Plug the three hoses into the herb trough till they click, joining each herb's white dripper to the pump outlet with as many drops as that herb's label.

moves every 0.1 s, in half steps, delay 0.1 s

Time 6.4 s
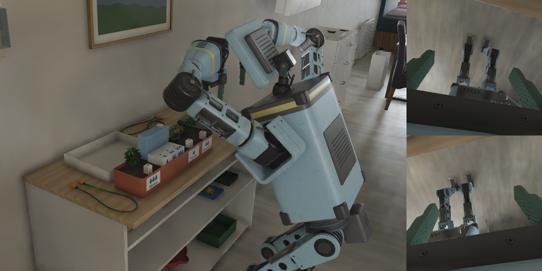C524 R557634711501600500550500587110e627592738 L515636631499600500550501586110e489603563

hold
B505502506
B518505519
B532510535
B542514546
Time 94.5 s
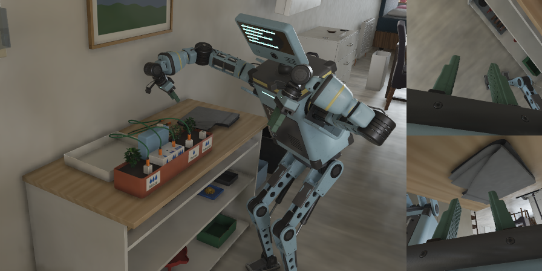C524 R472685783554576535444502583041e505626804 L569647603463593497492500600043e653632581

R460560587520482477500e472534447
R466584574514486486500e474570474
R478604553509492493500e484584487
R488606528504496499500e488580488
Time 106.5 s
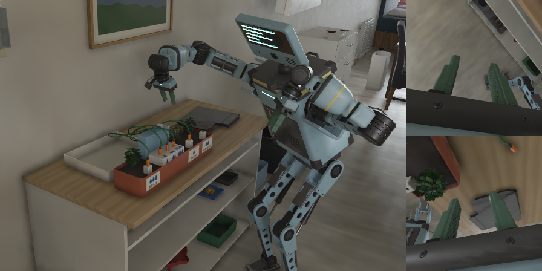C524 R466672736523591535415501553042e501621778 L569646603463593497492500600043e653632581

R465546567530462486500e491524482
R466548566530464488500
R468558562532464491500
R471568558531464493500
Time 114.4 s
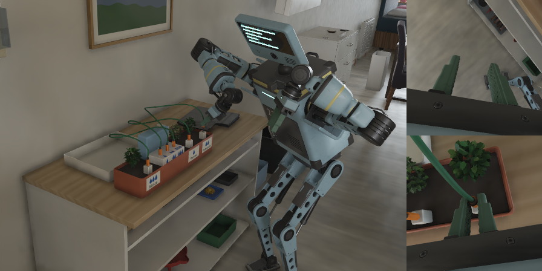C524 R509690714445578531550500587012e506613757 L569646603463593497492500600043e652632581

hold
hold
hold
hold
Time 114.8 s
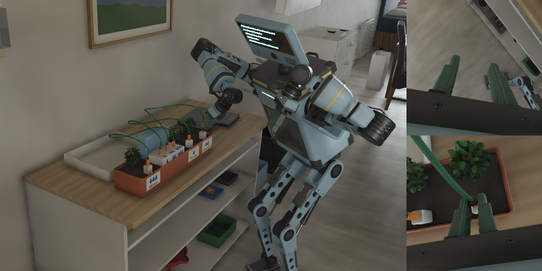C524 R509690714445578531550500587012e506613757 L569646603463593497492500600043e652632581

hold
hold
R500512502
R500524502
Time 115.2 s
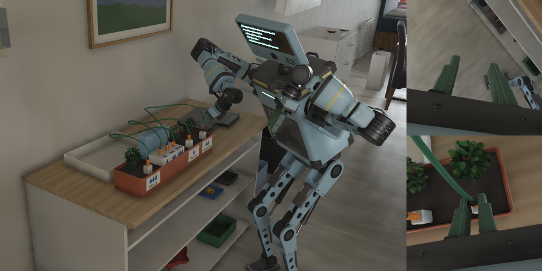C524 R509691714445578531550500587012e506613757 L569646603463593497492500600043e652632581

R500528502
R500526500
R500516500
R500510500
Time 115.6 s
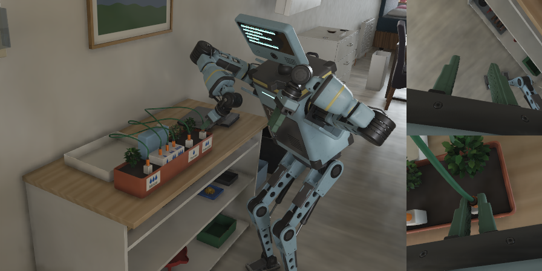C524 R509695714445577532550500587011e505616755 L569646603463593497492500600043e652632581

hold
hold
R500514502
R500518502
R500522502
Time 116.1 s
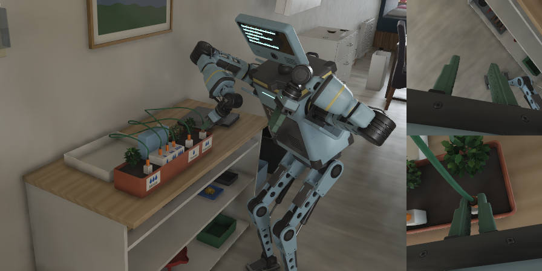C524 R509696714444577532550501587011e505616754 L569646603463593497492500600043e652632581

R500524502
R500522502
R500524502
R500526502
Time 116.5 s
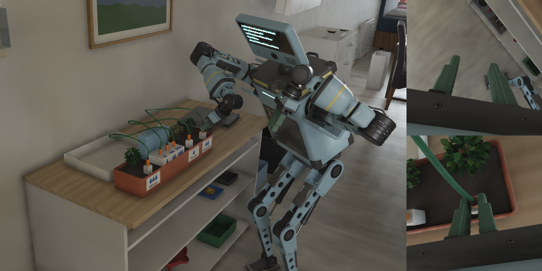C524 R509697714444576532550501587012e505617754 L569646603463593497492500600043e652632581

hold
hold
R500516500
R502506500
R502500500
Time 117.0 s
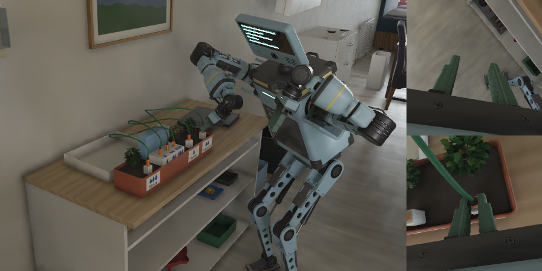C524 R509697714444576532550501587012e505617754 L569647603463593497492500600043e652632581

R502496500
R502494500
hold
hold
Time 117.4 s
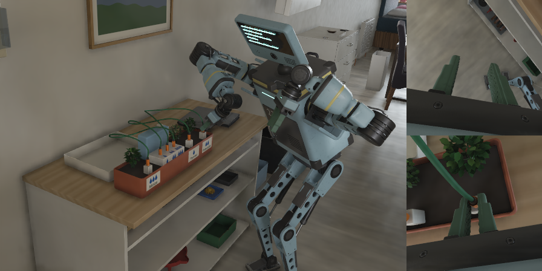C524 R509697714445578531550500587012e504617755 L569646603463593497492500600043e652632581

R502496500500500500510
R500500500500498502512
hold
R502502498500500500510
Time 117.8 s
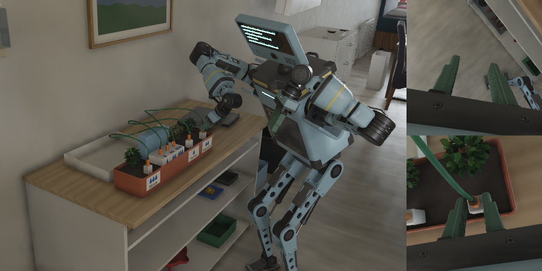C524 R509697714444577530549501587024e504617755 L569646603463593497492500600043e652632581

R513494492e506490489
R527486484500500500518e512486476
R547472471e518484460
R562462463500500500522e526480449
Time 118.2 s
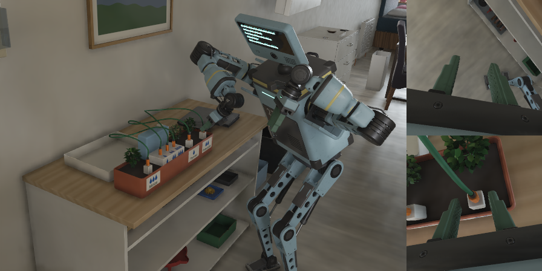C524 R513695712445577530549501587052e507615750 L569646603463593497492500600043e653632581

R565450461e542456448
R562444463e554440454
R556444466e548450465
R547446473
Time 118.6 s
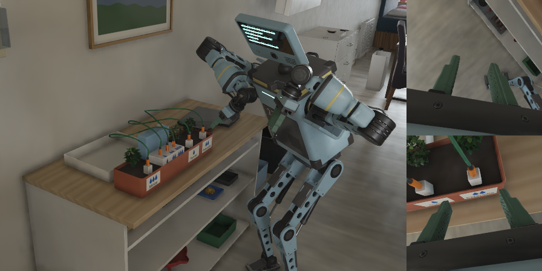C524 R527683703444577530549501587070e517604740 L569646603463593497492500600043e653632581

R531460483
R518474489
hold
R502496498
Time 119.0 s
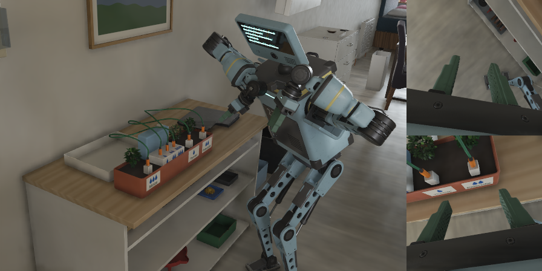C524 R534676700445578530549501587070e520601738 L569646603463593497492500600043e653632581

hold
hold
hold
hold
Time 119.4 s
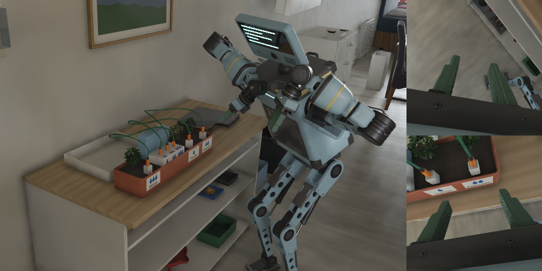C524 R534675700445578530549501587070e520601738 L569646603463593497492500600043e653632581

hold
hold
hold
hold
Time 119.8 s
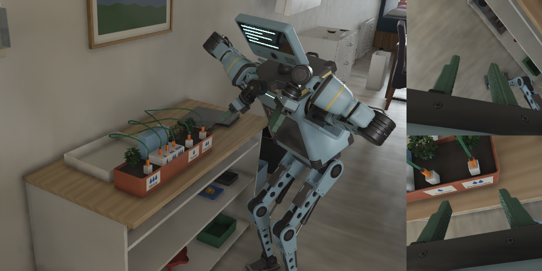C524 R534675700445578530549501587070e520601738 L569646603463593497492500600043e653632581

done
